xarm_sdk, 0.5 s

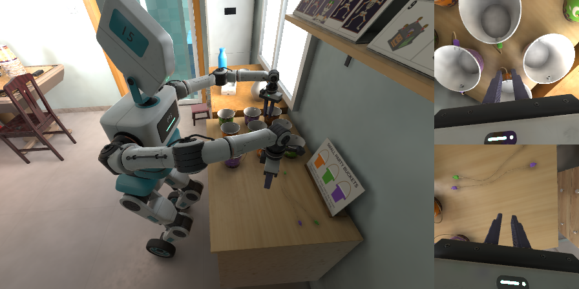R 583 -107 136, 0 0 -100, -12 -99 0, 24. L 583 468 94, 0 0 -100, -87 50 0, 24. Base. Camera 497 -629 799, -17 73 -67, 98 20 -4
right.set_servo_cartesian([583.4, -107.3, 136.2, -179.9, -0.1, -7.0])
right.set_gripper_position(158)
left.set_servo_cartesian([583.0, 468.3, 93.9, 179.9, 0.1, -119.8])
left.set_gripper_position(158)
base.move(0.0, 0.0, 0.0)

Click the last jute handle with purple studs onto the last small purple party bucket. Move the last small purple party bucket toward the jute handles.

right.set_servo_cartesian([583.3, -107.5, 136.3, -179.9, -0.1, -7.0])
left.set_servo_cartesian([582.4, 469.3, 140.8, 179.9, 0.1, -119.8])
